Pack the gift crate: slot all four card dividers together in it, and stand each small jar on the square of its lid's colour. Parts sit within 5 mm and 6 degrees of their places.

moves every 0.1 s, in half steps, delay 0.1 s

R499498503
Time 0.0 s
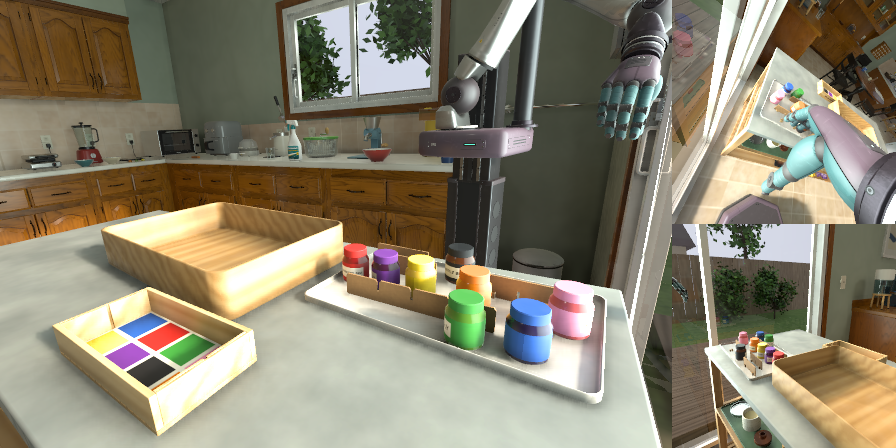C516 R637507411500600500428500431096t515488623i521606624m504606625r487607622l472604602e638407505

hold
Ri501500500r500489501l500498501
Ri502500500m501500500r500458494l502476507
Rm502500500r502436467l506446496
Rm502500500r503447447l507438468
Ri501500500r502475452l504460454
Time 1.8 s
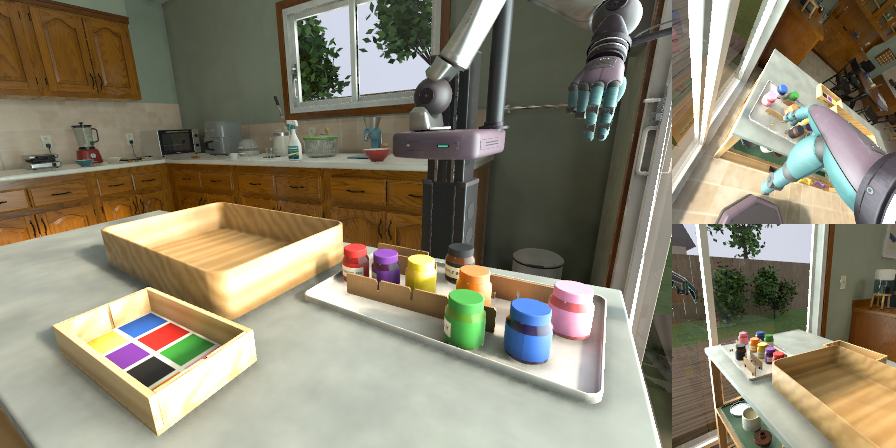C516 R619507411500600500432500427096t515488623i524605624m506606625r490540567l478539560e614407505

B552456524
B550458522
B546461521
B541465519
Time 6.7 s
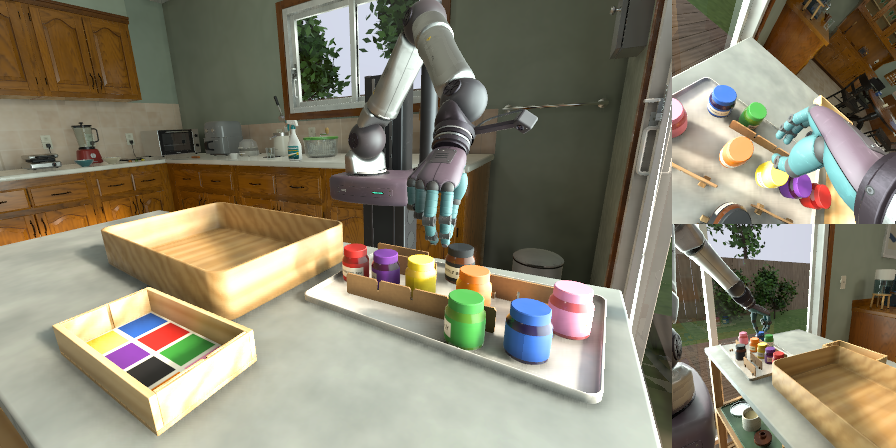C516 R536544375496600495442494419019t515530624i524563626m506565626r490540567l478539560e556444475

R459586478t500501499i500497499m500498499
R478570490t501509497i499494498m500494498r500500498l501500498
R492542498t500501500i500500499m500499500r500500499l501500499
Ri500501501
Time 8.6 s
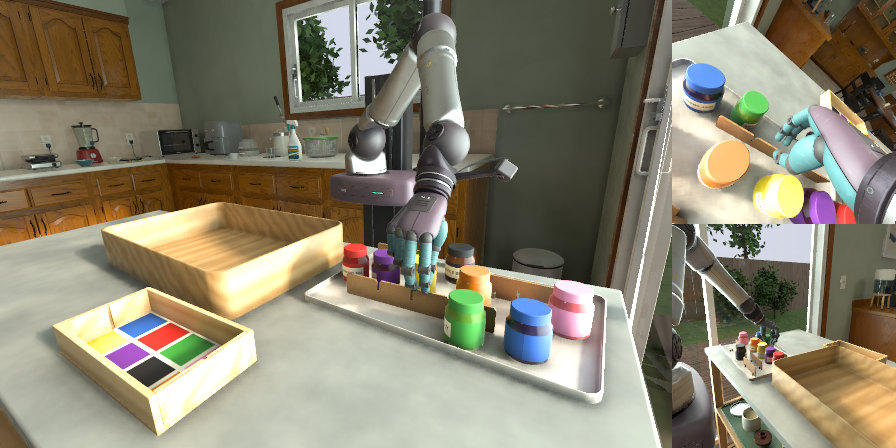C516 R531559372496600494441493419013t515533624i523560626m506560625r490540566l479539559e559453467

R499520503t500505500i500493499m500495500
Rt500504500m500495500
Rt500501500i500498499m500497500
R500498504t500507497i499496498m500498498r500500499
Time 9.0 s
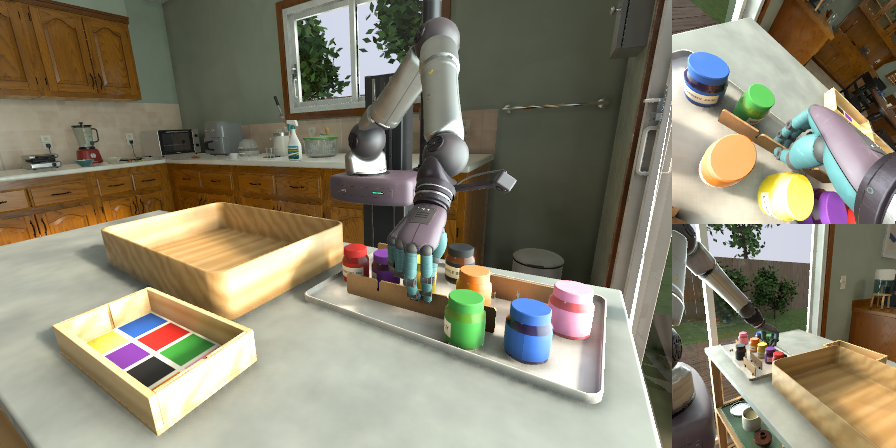C516 R531563372496600494442493419000t515538625i524553626m506553626r490540566l479539559e560456465

R499486503t501514494i498493497m500496496r500500497l500500498
R499466503t502519492i498491496m500494495
R496432500t502517493r500500497l501500497
R486404499m499492497r500500497
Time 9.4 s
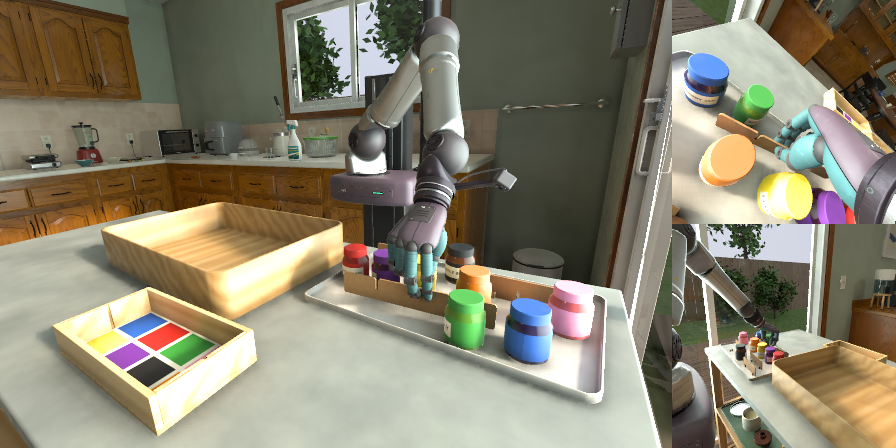C516 R531560372496600494442493419000t515540624i524552625m507554624r490540564l479539558e559453467

R467386496i497491497l501501497
R444384491r500500497
R415404485
R390430478r500501497l500500498
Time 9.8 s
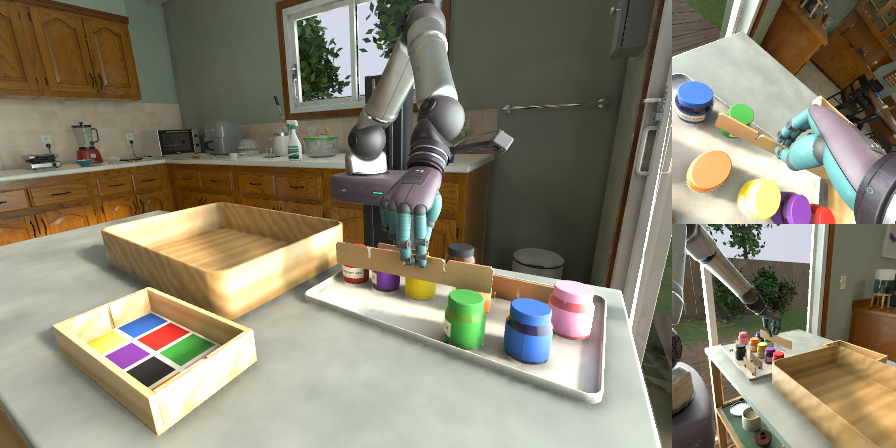C516 R526543371496600494442493419000t515540624i524552625m506553625r490540560l479540554e549444472

R372460475
R363480471
R360492471r500501498l500501498
R358496472
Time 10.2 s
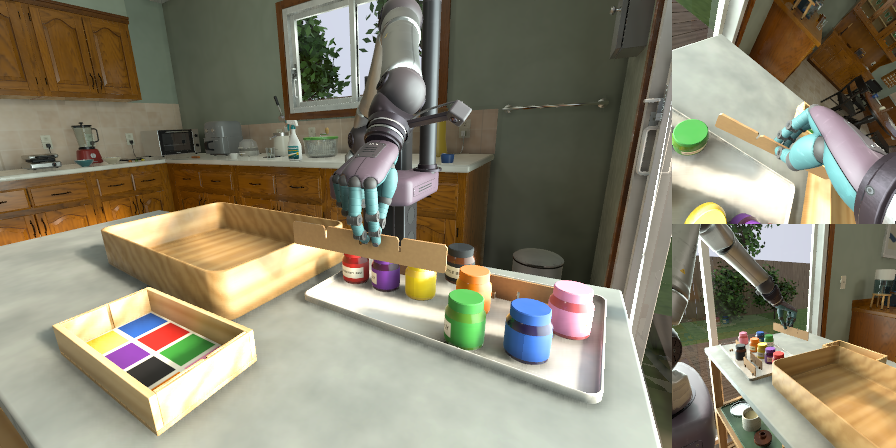C516 R505536366496600495442493419000t515539624i524552626m506553625r490541558l479540553e535443468

R358498472
R358498472498498501500t503517494r500501499l500501499
R358498472
R359498473
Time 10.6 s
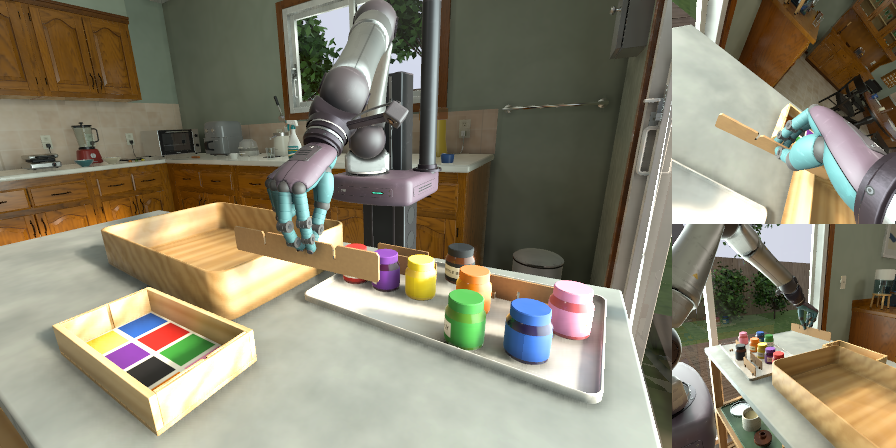C516 R485537362496600495442493419000t515539624i524552626m506553625r490541557l478541551e524446464

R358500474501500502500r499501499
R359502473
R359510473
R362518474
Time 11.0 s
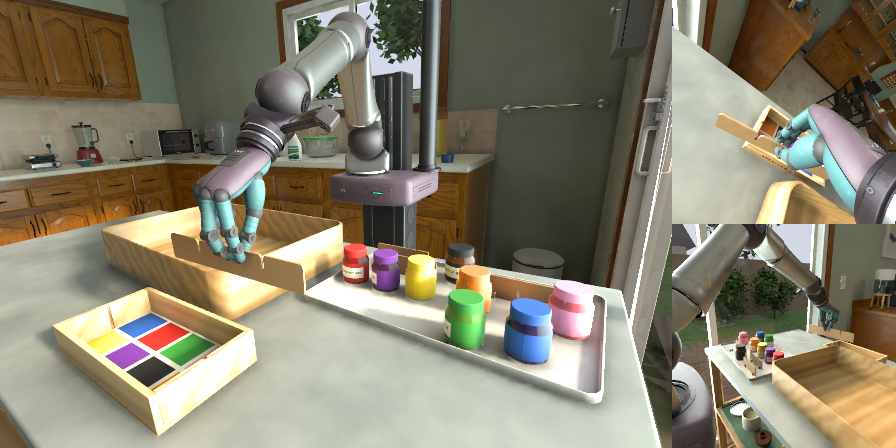C516 R460537356495600496443494418000t515540624i524552626m506553625r490543556l478542551e504456459

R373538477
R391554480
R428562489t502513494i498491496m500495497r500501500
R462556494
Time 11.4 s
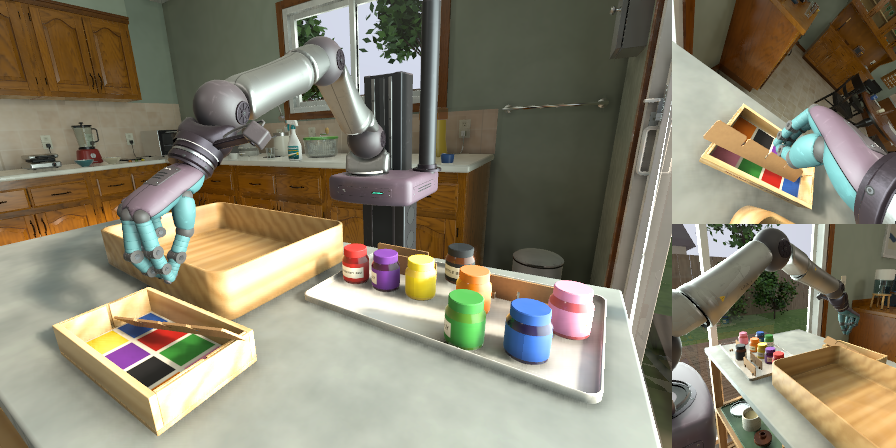C516 R442542352495600496443494418000t515544623i523551625m506550624r490543556l478542551e494466456

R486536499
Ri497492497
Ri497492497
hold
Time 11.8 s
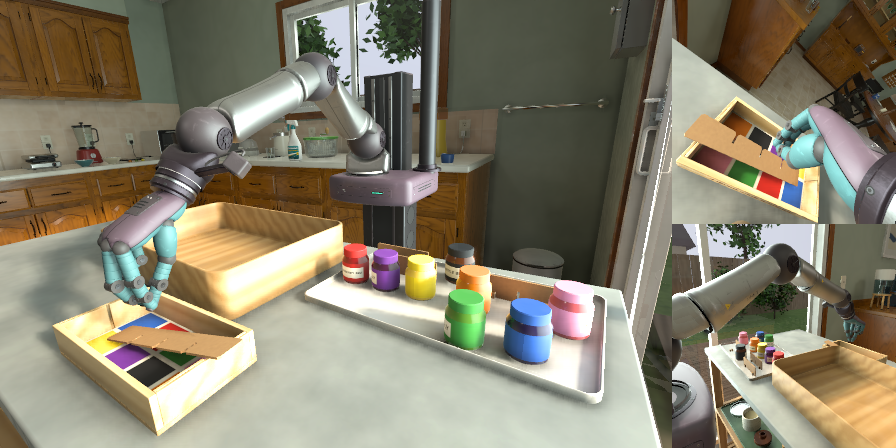C516 R437549351495600495443493418000t516544622i524550625m506550623r490543556l478542551e490472454

Rt501510496i498493497m500497498r500501499
R504504502498498497500t501505498i499497498m500500499r500500501
R510510501498496492500t500491501i502512502m500512502r500498504l500500503
R517522502494492482500t499479502i502520501m500518502r500497509l500499505
R523532500490486471500t499476502i501521501m500521502r500498506l501498505
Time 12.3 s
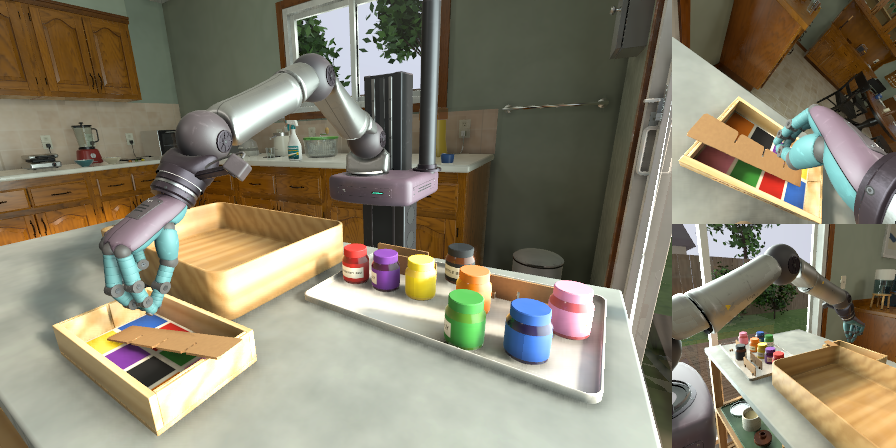C516 R438551351498600494444494417008t515537623i525560627m506560625r490541559l478541553e488473454

R523534500489484469500i499515499
R522528499489486474500t500499500i499501499m500501500r500500502l500499502
R516516500t500495500i499505499m500505500r500500502l500500502
R510508501r500500502
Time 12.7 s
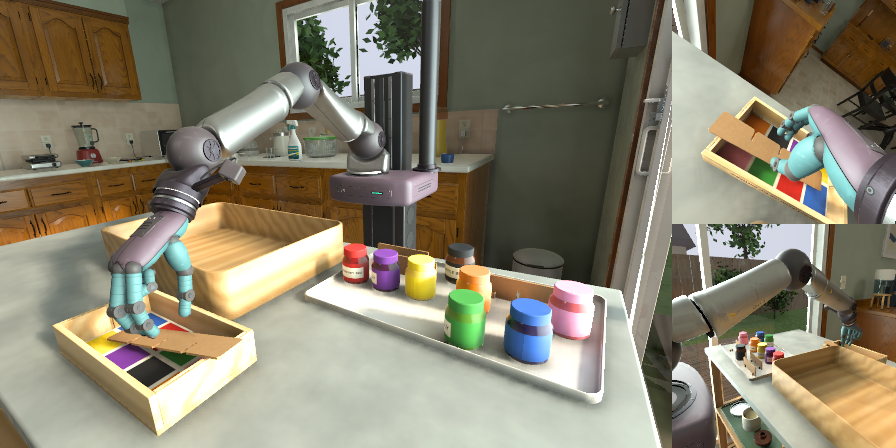C516 R442556350514599490450498413033t515523624i524571626m506571625r490541564l478540557e480476458

Rr500500502l500500502
Ri500502500
hold
Rl501500501
hold
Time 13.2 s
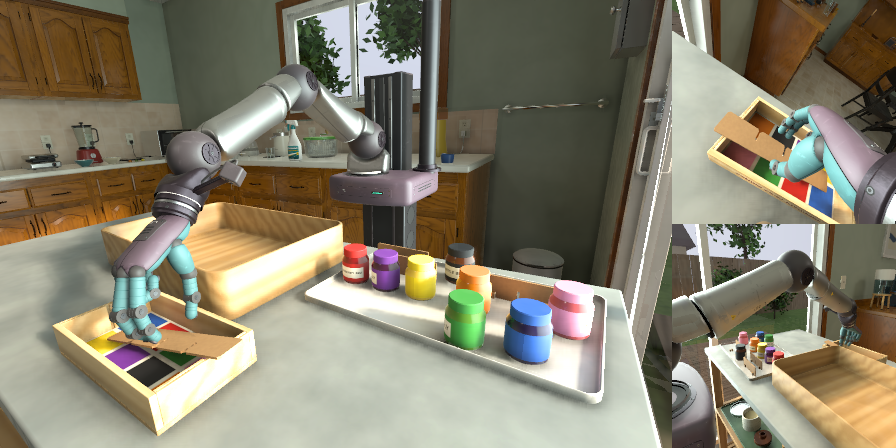C516 R443557350515598489450498413045t514517624i524577625m506576626r490541566l479539560e480477458

Rl501499501
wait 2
R500512504499500498500
R500526504
R502534503
R503528501
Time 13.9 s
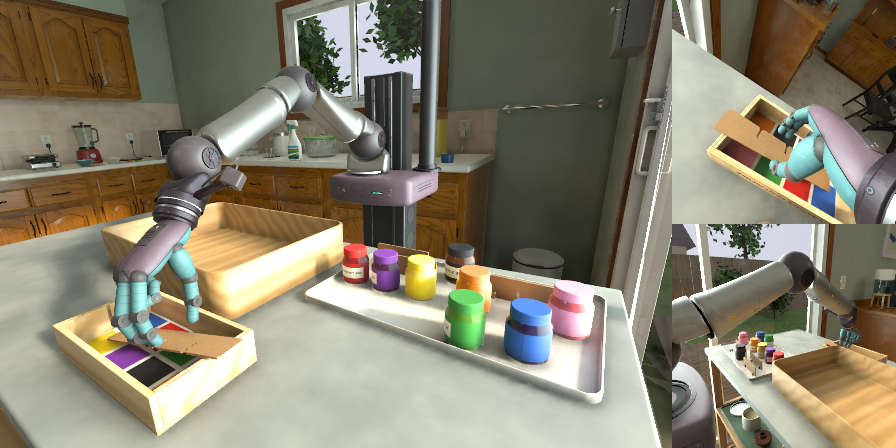C516 R443560350515598489450498413045t514517624i524577625m506576626r490541566l479539560e479478457

R503518501500500500500
hold
hold
Rt501506500i500494500m500494500
